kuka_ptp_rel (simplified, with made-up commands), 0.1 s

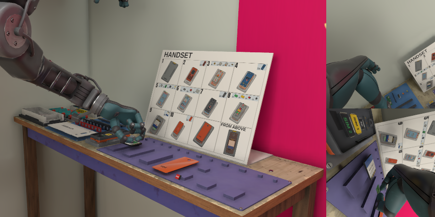R joints -38 16 -27 109 -68 -71 43, 233 -288 31, -3 -74 -67, 100 -5 2, 2, tips 17 34 107, 18 58 108, 6 44 67, -10 41 60. L joints 102 20 -88 133 68 -101 111, 340 -21 446, 0 0 -100, -100 0 0, 96, tips 15 12 123, 21 -106 124, 4 -106 125, -13 -107 122. Torso joints 561. Base. Camera -343 -997 296, 68 71 -18, 73 -69 2

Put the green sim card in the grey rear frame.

R: PTP_REL {A1 0.36, A2 -0.68, A3 -1.13, A4 -0.43, A5 -0.90, A6 -0.85, A7 0.00}
R: GRIP(0.0)
